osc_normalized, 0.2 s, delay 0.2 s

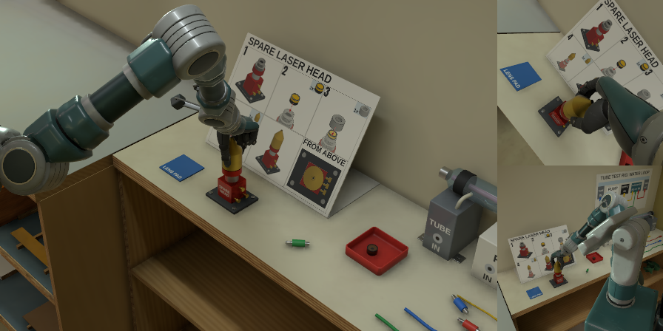R 514 -406 127, 1 0 -100, 98 -18 1, 38, tips 14 20 124, 24 74 125, 6 73 125, -10 41 57, -22 42 51. Base. Camera -965 -790 1222, 78 18 -59, 24 -97 1

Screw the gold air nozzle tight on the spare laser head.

[-0.003, 0.003, -0.003, 0.012, -0.001, -0.562, 0.51, -0.009, -0.056, 0.025, 0.006, 0.036, 0.010, 0.000, 0.024, 0.012, 0.000, 0.000, 0.000, 0.000, 0.000, 0.000, 0.000, 0.000, 0.000]
